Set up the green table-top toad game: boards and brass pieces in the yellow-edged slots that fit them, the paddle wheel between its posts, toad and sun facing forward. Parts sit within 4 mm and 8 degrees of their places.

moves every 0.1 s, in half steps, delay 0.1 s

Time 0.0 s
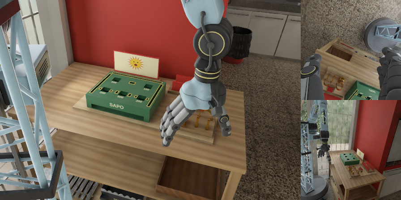C534 R539620382500600500401500489152t500408676i530590678m500590678r470590678e480452399

hold
B500500495
B500500484
B500500467
R499500497 B500500452
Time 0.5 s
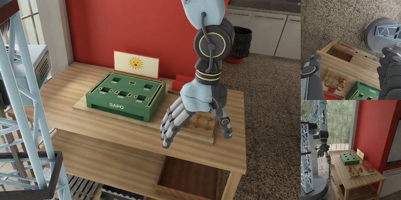C534 R539620379500600500400500492152t500408676i530590678m500590678r470590678e480452398

R500500496 B500500441
B500500435
B500500433
B500500436
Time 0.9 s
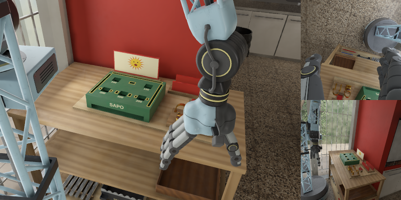C534 R537620352500600500401500511152t500408676i530590678m500590678r470590678e483452381

B500500444
B500500456
B500500472
hold
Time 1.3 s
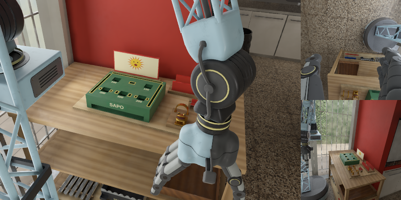C534 R533620334500600500403500524152t500408676i530590678m500590678r470590678e483452370

R500500504
hold
hold
hold
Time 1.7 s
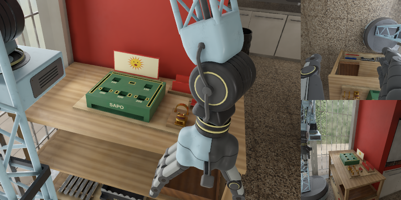C534 R532620334500600500403500525152t500408676i530590678m500590678r470590678e483452370

hold
hold
R501500503500498500500
R503500504500496500500
R504498505500494500500
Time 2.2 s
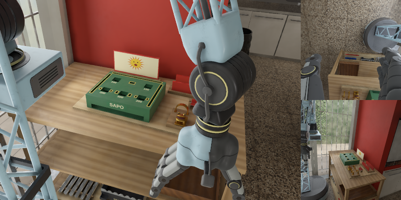C534 R533620335500600500403500523152t500408676i530590678m500590678r470590678e483452370

R503498506500492500500
R505498507500490500500
R506498510500488500500
R508498511500486500500e502500508
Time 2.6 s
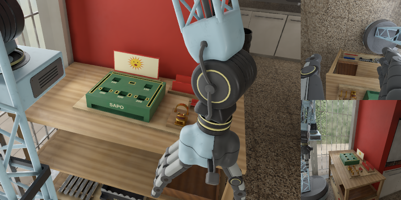C534 R534620336500600500401500516152t500408676i530590678m500590678r470590678e483452371

R508498511500484500500e503500511
R508498514500482500500e504500509
R510498515500480500500e502500508
R511498517501478498500e501500510
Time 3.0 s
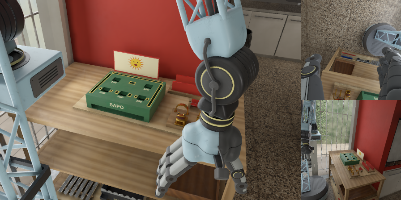C534 R536619339500600500400500504152t500408676i530590678m500590678r470590678e483451373

R513496518501476498500
R514496521500474500500
R514496521500472500500e503500511
R514496524500472500500e504500514
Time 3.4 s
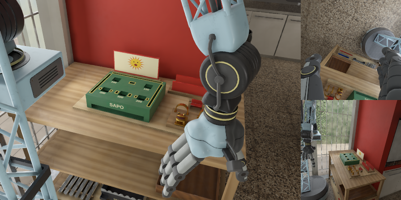C534 R538619343501600500401501485152t500408676i530590678m500590678r470590678e484451375

R516496525500470500500e504500514
R515496527502468501500e504502514
R514496528502466501500e501500514
R516496529501464498500e501500514
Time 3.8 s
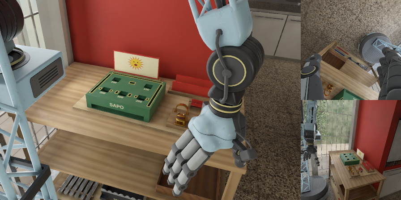C534 R541618348500600501407500463152t500408676i530590678m500590678r470590678e484452378

R517494532501462498500e500498516
R517494532500460500500e502500517
R518494535500458500500e502500517
R518494535501458498500e502500517
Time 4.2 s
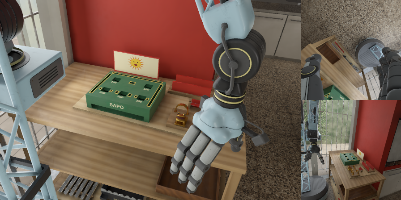C534 R545617355500600501422501438152t500408676i530590678m500590678r470590678e485452382

R517494536501458498500e502500517
R517494539500456500500e502500517
R516494541500454500500e501500519
R516494541500452500500e502500522
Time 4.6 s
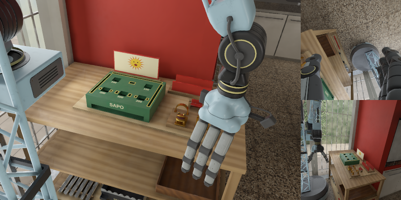C534 R549616363500600501445501416152t500408676i530590678m500590678r470590678e485451385

R517492544501452498500e502500522
R517492544501450498500e501500519
R516494545503448499500e500500521
R515494547502448501500e500500521
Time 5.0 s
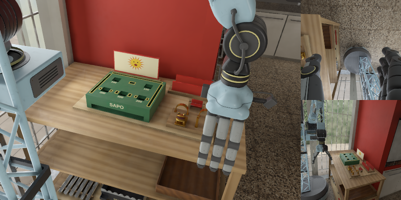C534 R552614371500600502474502403152t500408676i530590678m500590678r470590678e485451389

R514492549500448500500e499500522
R514492549501446498500e499498522
R513492551501446498500e499498522
R513492551500446500500e499500522
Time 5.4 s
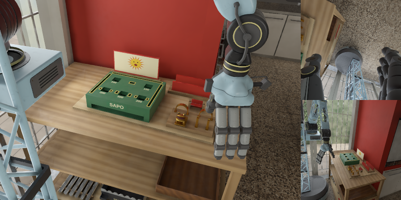C534 R555613381500600502513502401152t500408676i530590678m500590678r470590678e485451394

R512492552500444500500e498500524
R511490554501444498500e498500524
R510490553501444498500e496498523
R509490555501442498500e496500523
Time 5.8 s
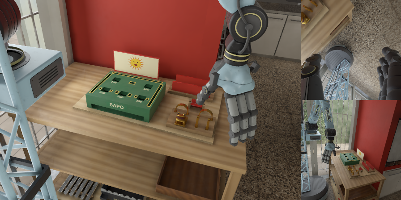C534 R557611394500600502555502417152t500408676i530590678m500590678r470590678e484451400

R508492557500442500500e497500526
R508490557500442500500e497500526
R506492556501442498500e496500523
R506490556503442499500e495500522
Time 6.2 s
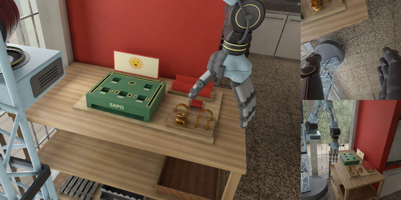C534 R559609405500600502585501447152t500408676i530590678m500590678r470590678e484451405

R503490557500442500500e495500525
R502490558500440500500e495500525
R501492560501440498500e494500524
R501490557501442498500e494500524
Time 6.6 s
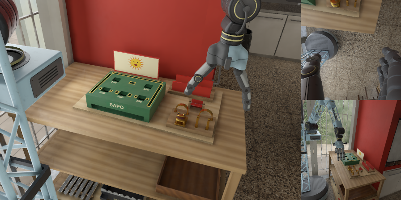C534 R559607417499600502599501487152t500408676i530590678m500590678r470590678e482451410

R499490556501442498500e494500524
R499490556500442500500e494500524
R498490558500442500500e494502524
R496490557500442500500e492500523
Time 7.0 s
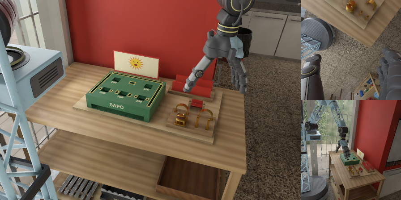C534 R559605428499600502597500524152t500408676i530590678m500590678r470590678e481451414

R494490556501442498500e492500523
R493490555501444498500e492500523
R493490555500444500500e492500523
R493490555500444500500e492500523
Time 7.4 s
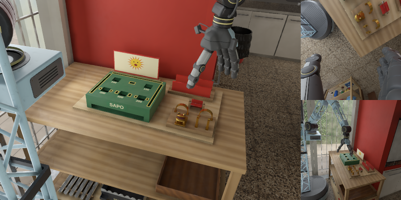C534 R558603439499600502579500561152t500408676i530590678m500590678r470590678e479451419

R491490554502446501500e492500523
R489490553503448499500e490500522
R490490552501448498500e489500519
R488490551501448498500e489500519
